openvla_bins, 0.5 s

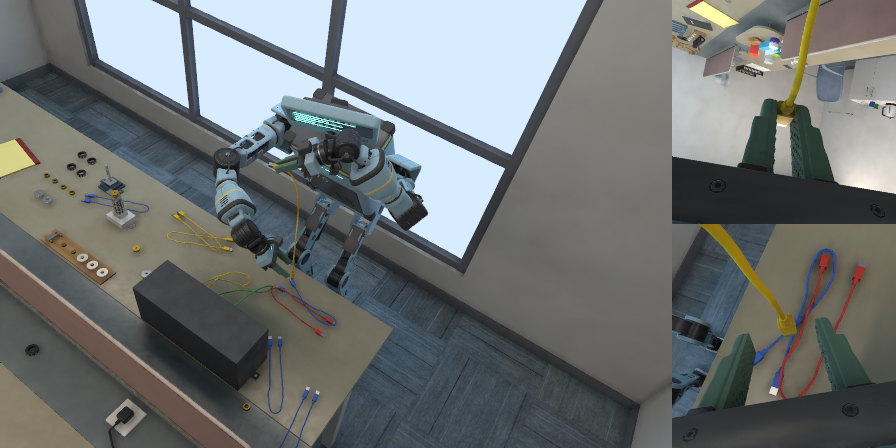R -171 152 1740, 59 59 55, -4 70 -71, 50. L -159 -163 1421, -92 23 33, -6 73 -69, 13. Base. Camera 1568, 12 -68 -72

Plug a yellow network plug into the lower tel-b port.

136 136 135 126 128 128 23 128 128 128 128 128 128 0 128 128 128
